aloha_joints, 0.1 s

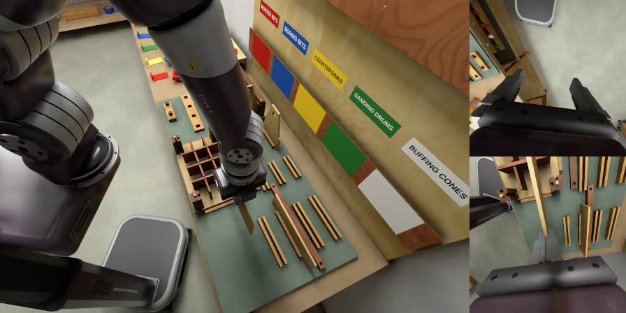R joints 88 18 26 117 -1 19 63, 72 -496 197, 0 0 -100, 50 -87 0, 5. L joints -3 7 19 116 0 39 3, 375 173 301, 0 0 -100, 0 100 0, 94. Torso joints 824. Base. Camera -134 -513 679, 55 7 -83, 13 -99 0
[-0.049, 0.119, 0.324, 2.022, -0.002, 0.676, 0.051, 1.00, 1.531, 0.322, 0.460, 2.034, -0.012, 0.325, 1.100, 0.05, 0.824, 0.000, 0.000, 0.000]

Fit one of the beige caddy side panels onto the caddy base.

[-0.047, 0.120, 0.324, 2.021, 0.000, 0.676, 0.047, 1.00, 1.408, 0.203, 0.513, 2.194, -0.016, 0.233, 1.219, 0.00, 0.824, 0.000, 0.000, 0.000]
